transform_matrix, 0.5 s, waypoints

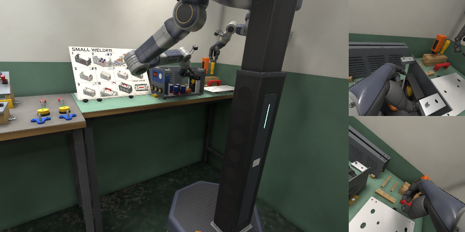R 463 -317 1037, 0 0 -100, 100 0 0, 8, tips 14 35 124, 23 58 125, 6 59 125, -10 40 66, -22 39 60. L 439 -116 935, -2 -71 -70, -100 4 -1, 60, tips 15 4 124, 15 -98 125, 6 -44 74, -10 -41 66, -21 -39 59. Base. Camera -550 689 1104, 78 -53 -34, -55 -83 5
right matrix: 0.003 1.000 -0.002 0.463 1.000 -0.003 0.000 -0.317 0.000 -0.002 -1.000 1.037; gripper: 0.008; thumb: 0.014 0.035 0.124; index: 0.023 0.058 0.125; middle: 0.006 0.059 0.125; ring: -0.010 0.040 0.066; little: -0.022 0.039 0.060
left matrix: -0.035 -0.999 -0.025 0.439 -0.702 0.042 -0.711 -0.116 0.711 -0.007 -0.703 0.935; gripper: 0.060; thumb: 0.015 0.004 0.124; index: 0.015 -0.098 0.125; middle: 0.006 -0.044 0.074; ring: -0.010 -0.041 0.066; little: -0.021 -0.039 0.059
base: 0.000 0.000 0.000

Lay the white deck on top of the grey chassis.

right matrix: 0.003 1.000 -0.001 0.463 1.000 -0.003 -0.001 -0.317 -0.001 -0.001 -1.000 1.037; gripper: 0.009; thumb: 0.015 0.035 0.124; little: -0.021 0.039 0.060
left matrix: -0.036 -0.999 -0.025 0.440 -0.702 0.043 -0.711 -0.067 0.711 -0.008 -0.703 1.003; ring: -0.010 -0.040 0.066
